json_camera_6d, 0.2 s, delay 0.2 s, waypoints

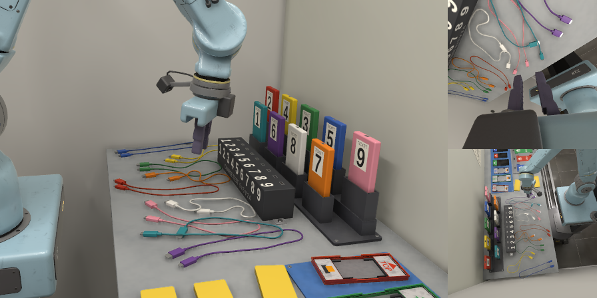R -39 -12 811, -16 92 35, -28 30 -91, 20. Base. Camera 1212, 3 -95 -31
{"arm": {"position": [-0.039, -0.012, 0.811], "rotation": [0.948, 0.240, -0.211, -0.278, 0.297, -0.914], "gripper": 0.020}, "base": [0.000, 0.000, 0.000]}

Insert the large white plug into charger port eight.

{"arm": {"position": [-0.071, 0.039, 0.880], "rotation": [0.815, 0.383, -0.436, -0.546, 0.252, -0.799], "gripper": 0.020}, "base": [0.000, 0.000, 0.000]}
